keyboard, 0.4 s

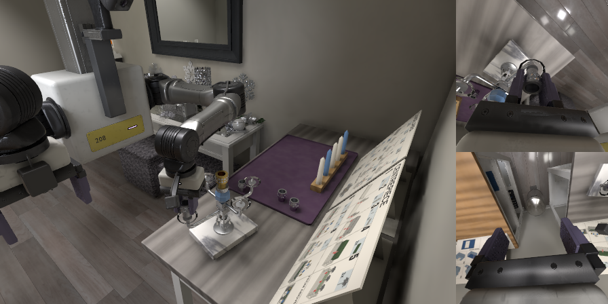R -282 261 298, 0 100 0, 62 0 79, 94. L -113 419 489, 0 100 0, -98 0 21, 29. Base. Camera 593, -1 48 88, 100 2 0

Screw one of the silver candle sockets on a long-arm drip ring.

L> e46 x29
